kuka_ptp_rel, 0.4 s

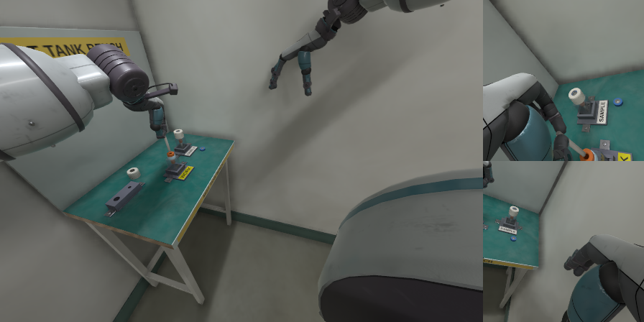R joints 59 138 -38 107 -35 39 158, 517 -658 1104, 0 0 -100, 100 0 0, 119, tips 21 -14 152, 30 130 154, 6 130 155. L joints 131 8 -85 89 62 -70 56, 781 -268 976, 7 -4 -100, -86 50 -8, 0, tips 24 -44 133, 27 -68 135, 9 -55 79. Torso joints 288. Base. Camera 232 -65 1251, 52 -60 -61, -75 -66 0

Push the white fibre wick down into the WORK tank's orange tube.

L: PTP_REL {A1 -1.33, A2 0.07, A3 -0.57, A4 0.27, A5 -1.47, A6 0.63, A7 0.49}
